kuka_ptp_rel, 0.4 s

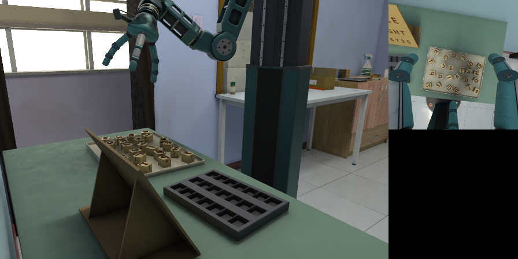R joints 32 12 117 50 -102 106, 482 -129 277, 37 -5 -93, -50 -85 -15, 148, tips 0 -84 153, 73 42 153, -73 42 153. Torso joints 811. Base. Camera 960 600 332, -69 -68 -27, -70 71 1

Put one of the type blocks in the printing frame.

PTP_REL {A1 0.37, A2 -0.74, A3 1.48, A4 -0.11, A5 0.11, A6 0.91}
